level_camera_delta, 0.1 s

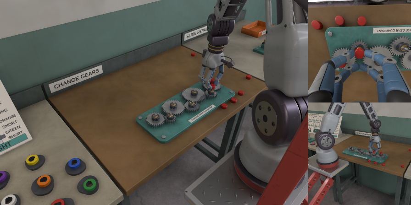R 234 535 807, 0 100 1, -75 0 -66, 20, tips 19 -18 146, 18 18 146, -18 7 143, -18 -7 143. Base. Camera 608, 0 62 78, 100 0 0

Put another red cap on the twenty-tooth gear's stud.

R500501500500500500486t500509497i500489496m500499499r500501499 B500500500
